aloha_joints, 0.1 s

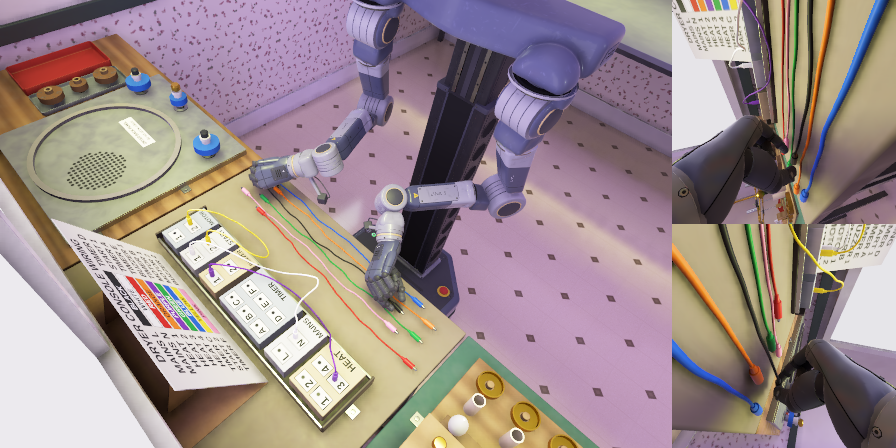R joints -5 -11 -13 103 -65 -75 14, 386 -302 28, -8 -82 -57, 99 -12 3, 1, tips 14 35 124, 16 57 126, 7 44 67, -10 41 59, -22 41 53. L joints -10 -9 -24 100 -67 -79 18, 393 218 21, 7 82 -57, -100 6 -4, 11, tips 15 -28 124, 15 -65 126, 7 -44 74, -10 -40 66, -21 -39 60. Torso joints 575. Base. Camera 883 437 920, -47 -41 -78, -71 70 7
[-0.172, -0.165, -0.423, 1.743, -1.174, -1.375, 0.310, 0.12, 0.015, -0.028, 0.124, 0.015, -0.065, 0.126, 0.007, -0.044, 0.074, -0.010, -0.040, 0.066, -0.021, -0.039, 0.060, -0.096, -0.198, -0.230, 1.799, -1.133, -1.302, 0.249, 0.01, 0.014, 0.035, 0.124, 0.016, 0.057, 0.126, 0.007, 0.044, 0.067, -0.010, 0.041, 0.059, -0.022, 0.041, 0.053, 0.575, 0.000, 0.000, 0.000]

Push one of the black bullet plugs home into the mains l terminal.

[-0.171, -0.184, -0.411, 1.727, -1.181, -1.327, 0.323, 0.11, 0.015, -0.029, 0.124, 0.015, -0.065, 0.125, 0.007, -0.044, 0.074, -0.010, -0.041, 0.065, -0.021, -0.039, 0.060, -0.095, -0.197, -0.230, 1.798, -1.133, -1.302, 0.248, 0.00, 0.015, 0.042, 0.123, 0.017, 0.050, 0.124, 0.007, 0.044, 0.067, -0.010, 0.041, 0.059, -0.021, 0.041, 0.053, 0.575, 0.000, 0.000, 0.000]
